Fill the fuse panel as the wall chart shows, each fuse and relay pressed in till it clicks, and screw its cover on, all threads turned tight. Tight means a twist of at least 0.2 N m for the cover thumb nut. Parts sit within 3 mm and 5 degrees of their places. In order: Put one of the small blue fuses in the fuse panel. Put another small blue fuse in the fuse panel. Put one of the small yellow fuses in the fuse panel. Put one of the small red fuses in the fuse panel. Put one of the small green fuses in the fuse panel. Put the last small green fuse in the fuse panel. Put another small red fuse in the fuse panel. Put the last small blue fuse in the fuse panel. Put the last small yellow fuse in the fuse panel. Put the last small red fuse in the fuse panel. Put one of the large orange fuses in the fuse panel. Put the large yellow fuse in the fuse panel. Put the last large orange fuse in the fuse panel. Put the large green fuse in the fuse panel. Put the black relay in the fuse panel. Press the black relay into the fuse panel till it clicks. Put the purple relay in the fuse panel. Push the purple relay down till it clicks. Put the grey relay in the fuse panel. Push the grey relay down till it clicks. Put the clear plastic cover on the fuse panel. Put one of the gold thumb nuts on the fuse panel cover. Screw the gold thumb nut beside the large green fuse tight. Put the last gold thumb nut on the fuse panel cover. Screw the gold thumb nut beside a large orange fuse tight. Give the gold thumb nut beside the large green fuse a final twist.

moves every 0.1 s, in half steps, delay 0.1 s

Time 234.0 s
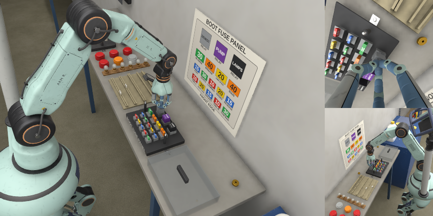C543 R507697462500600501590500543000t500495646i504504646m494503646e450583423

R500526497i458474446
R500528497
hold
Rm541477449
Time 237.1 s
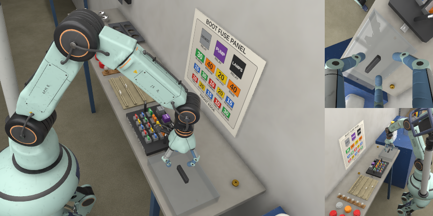C543 R522690382500600501583500556068t500458646i536521647m464520646e452578392

R502512496
hold
hold
hold
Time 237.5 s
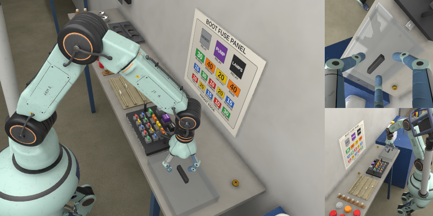C543 R522692381500600500583500556068t500458646i536521647m464520646e453578392

R500494500500502500500
R503488497500506500500
R510484487500514500500
R514486477500518500500
R514502477500516500500
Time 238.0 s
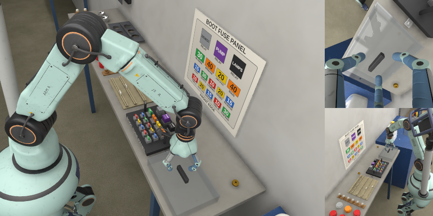C543 R524689379500600500587500550068t500458646i536521647m464520646e453578391

R511516482500514500500
R505518490
R500512497
hold
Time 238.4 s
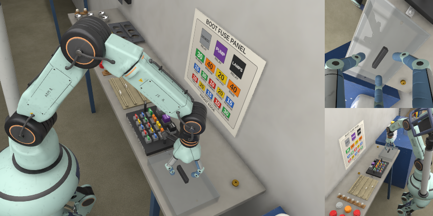C543 R526692376500600500590500543068t500458646i536521647m464520646e455580389

R500502500
hold
hold
R500504500500502500500
R501510502
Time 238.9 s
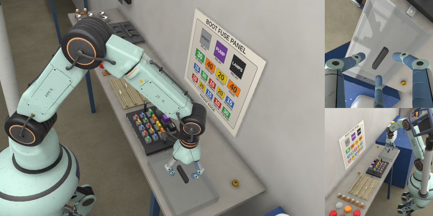C543 R526692376500600500590500543068t500458646i536521647m464520646e456580389

R503518500
R502522499
R500526500
R500524500
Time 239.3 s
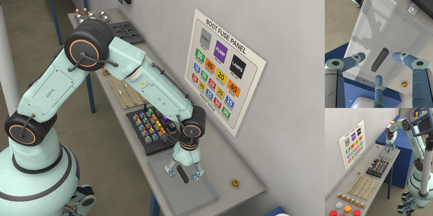C543 R526696376500600500591500542068t500458646i536521647m464520646e458582389

R500518500
R500512500
R500508500
hold
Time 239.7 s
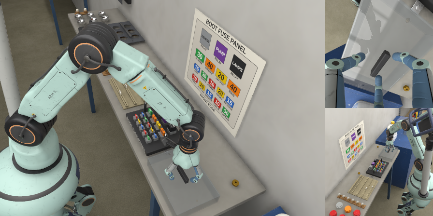C543 R526700376500600500591500542068t500458646i536521647m464520646e459583389

hold
hold
Rt500517501i488493501m512494501
Rt500514503
Rt500515502i488493500m512493500
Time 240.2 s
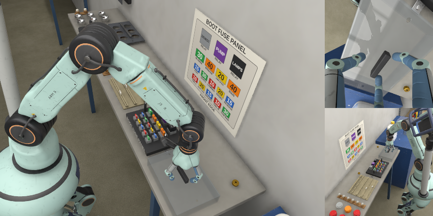C543 R526700376500600500591500542055t500467647i531518647m469518647e459583389

Rt500518498i493496499m507496499
Rt500521496i493495499m507496499
Rt500521494i494496498m507495498
Rt500517494m508495499
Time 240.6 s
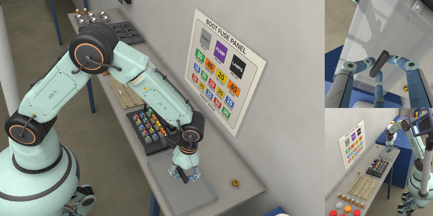C543 R526700376500600500591500542027t500487647i522513647m478513647e459583389

Rt500522489i495495497m507493498
Rt500523488i495492497m507490497
Ri495488496m506487496
Ri495484496m504483495
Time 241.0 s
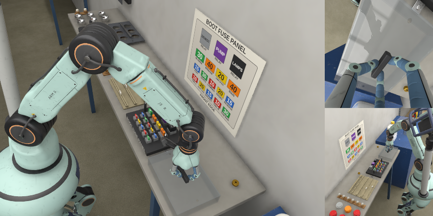C543 R526700376500600500591500542025t500492647i522517647m480516648e459583389

Ri495480494m504481493
hold
R500494500
R500484500
R500468500
R498454501
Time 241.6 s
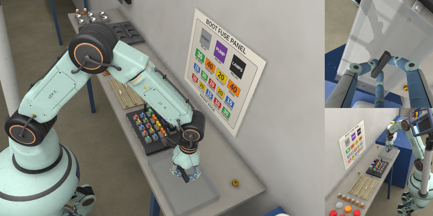C543 R526698376500600500591500542025t500491647i522515647m479515646e458582389

R494434511
R490422525
R486420541
R479428555
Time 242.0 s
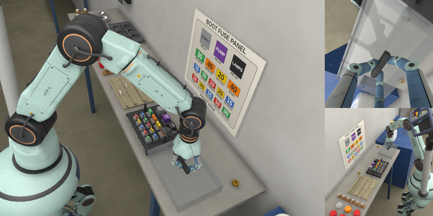C543 R524683380500600500591500542025t500491648i522515647m479515646e449576392

R474440568
R470450576
R468462583
R467472587
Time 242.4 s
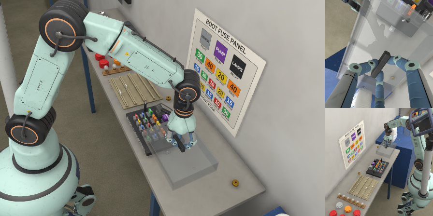C543 R518671395500600500591500542025t500491648i522514647m479515646e439571397

R466484590
R466492590
R465498588
R467500587
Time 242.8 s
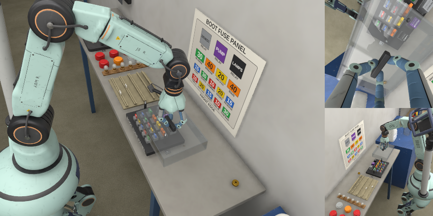C543 R511668414500600499591500542025t500491648i522514647m479515646e433568401

R468504588
R468510588
R467526584
R470542576
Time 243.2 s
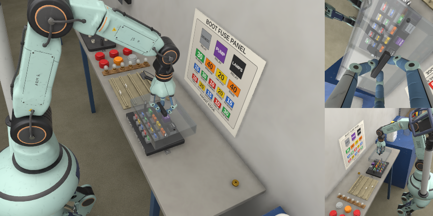C543 R503670433500600499591500542025t500491648i522514647m479515646e431568405

R480558554
R491566526
R498556507
R498542501
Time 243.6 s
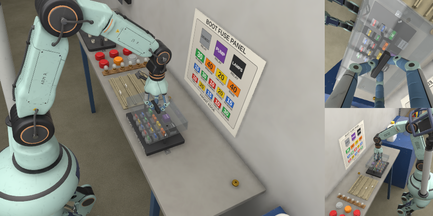C543 R499683442500600499591501542025t500491648i522514647m479515646e437571410

R500526500
R500512500
hold
R499500498
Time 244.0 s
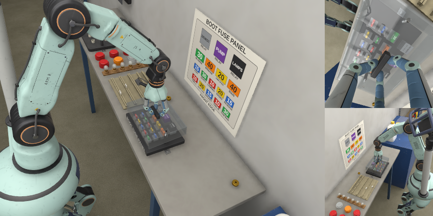C543 R499688442500600500591500542025t500491648i522514647m479515646e438572411

hold
hold
R501500502500500503500
R503502500498500507500
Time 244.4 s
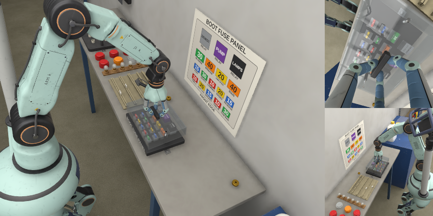C543 R499689442499600500591501542025t500491648i522514647m479515646e439573411

R503502500498502510500
R504502502497502508500
R501504502
R500504500500500503500
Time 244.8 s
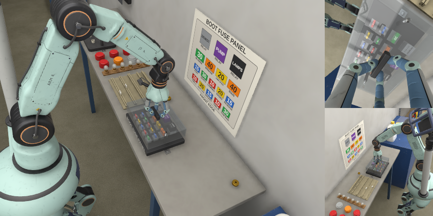C543 R500690443494600497591507541025t500491648i522514647m479515646e442575412

R500502500
R500504500
R500504500
R500504500
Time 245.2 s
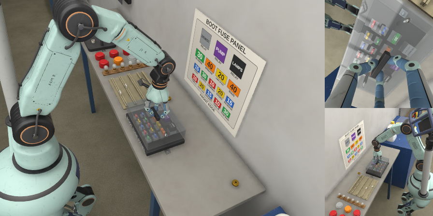C543 R500691443493600498591508541025t500491648i522514647m479515646e443575413

R500506500
R499508498
R500508500
R500508500
